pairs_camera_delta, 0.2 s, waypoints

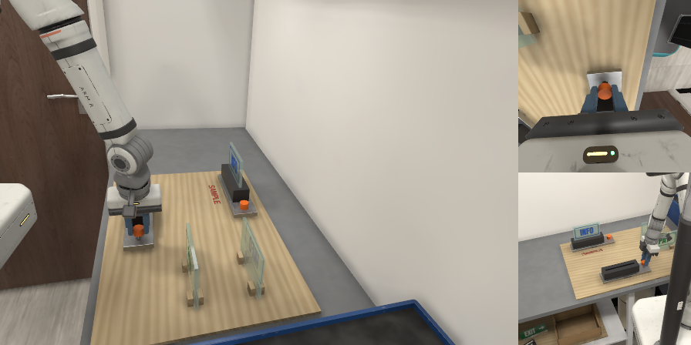R -291 135 834, -14 78 61, -95 6 -29, 25. Base. Camera 576, 8 -89 -45

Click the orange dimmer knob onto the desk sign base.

position x=-2 y=+8 z=+4 grip=-25 | base forward=+0 left=+0 turn_left=+0.0
